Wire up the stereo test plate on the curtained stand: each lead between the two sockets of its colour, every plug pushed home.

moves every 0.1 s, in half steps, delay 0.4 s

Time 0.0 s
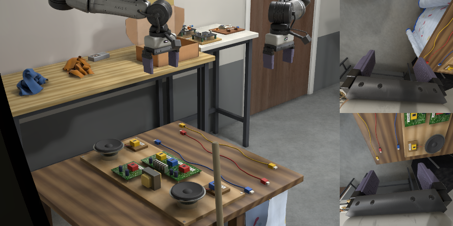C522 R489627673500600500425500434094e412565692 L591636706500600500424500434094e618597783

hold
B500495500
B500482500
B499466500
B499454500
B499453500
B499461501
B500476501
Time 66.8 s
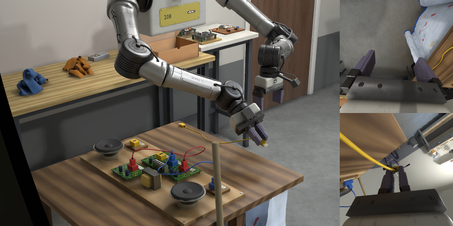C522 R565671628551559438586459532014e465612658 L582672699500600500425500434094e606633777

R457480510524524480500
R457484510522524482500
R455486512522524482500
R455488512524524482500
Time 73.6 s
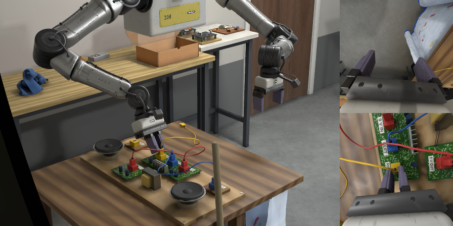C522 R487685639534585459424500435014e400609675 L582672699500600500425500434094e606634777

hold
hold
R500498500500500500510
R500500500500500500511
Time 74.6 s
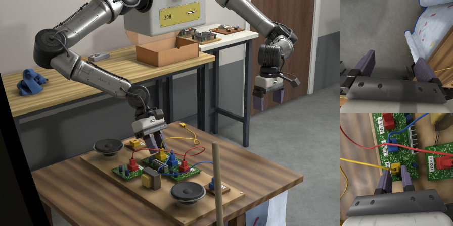C522 R487685639534585460424500435025e400608674 L582672699500600500425500434094e606633777

R490462523502500502500
R491446535508500505500
R494438546517502513500
R501438554524500520500
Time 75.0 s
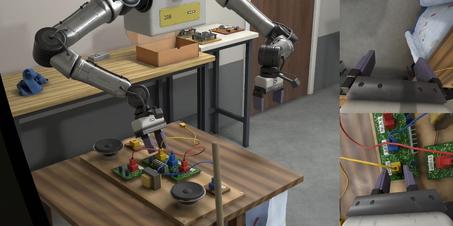C522 R486683640534585459424500436034e399606674 L582672699500600500425500434094e606633777

R509440563530500525500
R514446567532500525500
R518452572530498525500
R522458574530498527500
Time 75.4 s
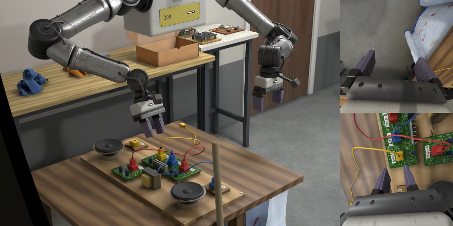C522 R485671649526591469423500436034e397600674 L582672699500600500425500434094e606633777

R526466576532500527500
R527472579532500527500
R529482583532500525500
R529490583530500525500e576538476
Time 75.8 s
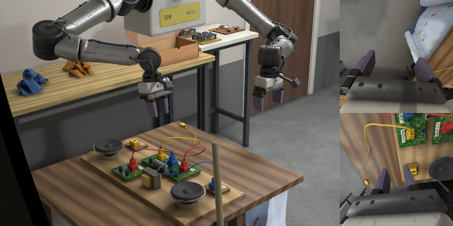C522 R488660664508599490424500436034e403602670 L582672699500600500425500434094e606633777

R529500581530500527500
R529508579530500527500
R529518579532500525500e575544492
R528528575532500525500e571534494
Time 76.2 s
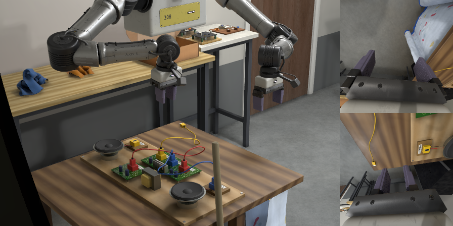C522 R494656682490599513423500436034e417611665 L582672699500600500425500434094e606633777

R525540566530500525500e566536500
R523550558530500525500
R520562552530500525500e553546515
R517568542530500525500e551534512
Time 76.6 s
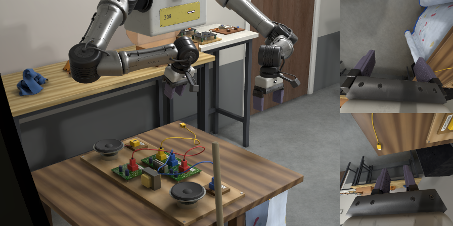C522 R500659698471589534424500436034e434619663 L582672699500600500425500434094e606633777

R512566525530500525500e543530514
R507558511528500522500e537532517
R504542504524500520500e531520511
R502526500519500516500e526504500
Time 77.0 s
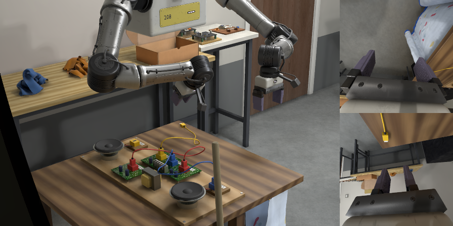C522 R504672710456573552424500435034e446628665 L582672699500600500425500434094e606633777

Re516496497
R500502498502500502500
hold
hold
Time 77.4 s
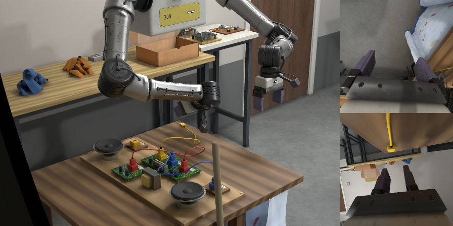C522 R505681711446556563424500435034e452633667 L582672699500600500425500434094e606633777

R502504500500506500491
R502510500500512500500
R502516502500516500500
R502524502498518500500
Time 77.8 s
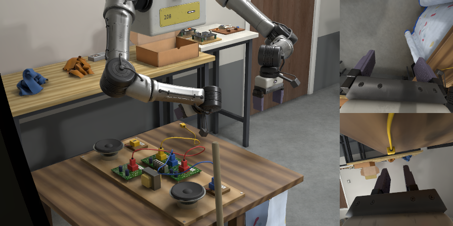C522 R505682711445553565424500435034e454632667 L582672699500600500425500434094e606633777

R504528500498520500500
R504528500500520500500
R502526500500516498500
R500522500500512500500
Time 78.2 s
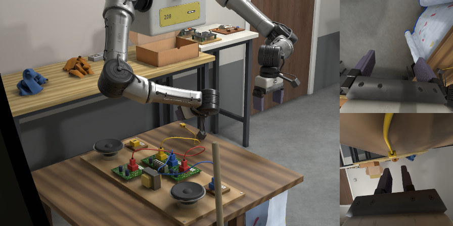C522 R506685711452553570417500444025e451633668 L582672699500600500425500434094e606633777

R500516500500506500500
R500510500
hold
hold
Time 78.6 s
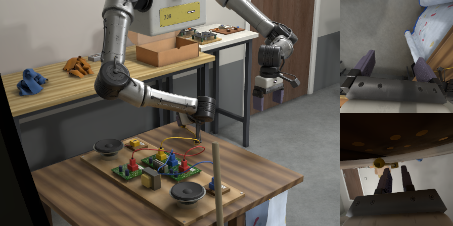C522 R506690711461553575411500454025e449635669 L582672699500600500425500434094e606633777

R500502500500500500475
hold
hold
hold
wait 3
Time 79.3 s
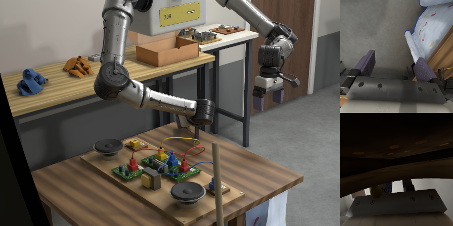C522 R506691711462553576411500455025e448636670 L582672699500600500425500434094e606633777

hold
R500496500
R498486500
R496468498496500498500
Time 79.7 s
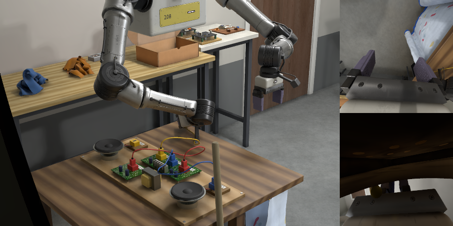C522 R506691711462553576411500455014e448636670 L582672699500600500425500434094e606633777

R495446494493500493500
R491432489485500487500
R485428485477500482500
R482430480472500478500
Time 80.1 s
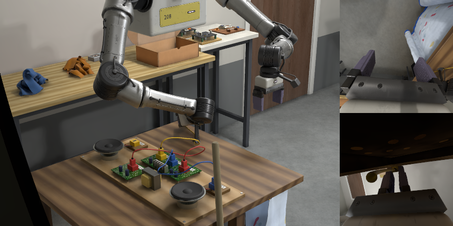C522 R506688711462554575411500455014e447634669 L582672699500600500425500434094e606633777

R478434476470498475500
R472440472470498475500
R469448465470498477500
R465458459470496477500
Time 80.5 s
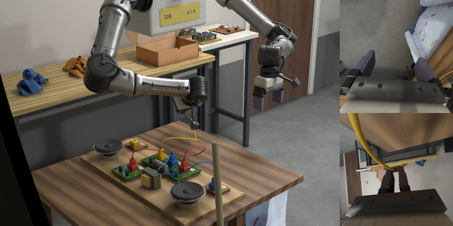C522 R504675709469567567411504455014e441627665 L582672699500600500425500434094e606633777

R462468453468496477500
R460482450468496477500
R456494448468498479500
R454506448468498479500
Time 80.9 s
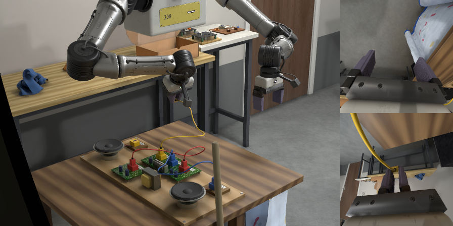C522 R497662701484587547413510451014e424613663 L582672699500600500425500434094e606633777

R456514446466496479500
R456522448466496479500
R456530450468496479500
R456534450465496481500
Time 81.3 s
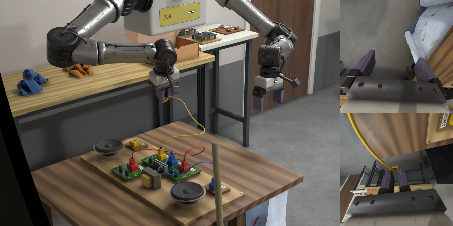C522 R487660690498597524416512447014e408603667 L582672699500600500425500434094e606633777

R456536452465496481500
R456538452465496481500
R456538454463496481500
R457534458463498483500
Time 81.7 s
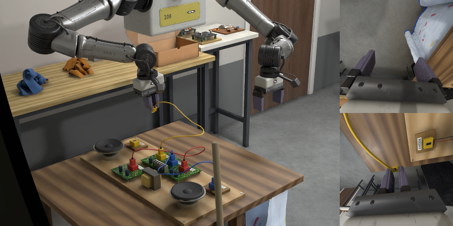C522 R478666678513599499419510442014e395594675 L582672699500600500425500434094e606633777

R461528465463498483500
R470518471469498485500
R482510480477498490500
R491506489487498493500
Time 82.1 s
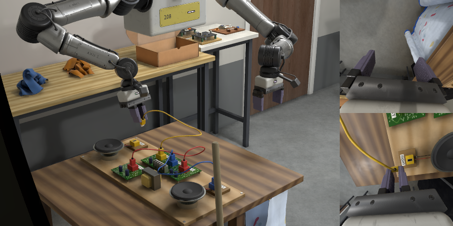C522 R469674669526593474422505438014e387587681 L582672699500600500425500434094e606633777

hold
hold
hold
R502508500500500502500
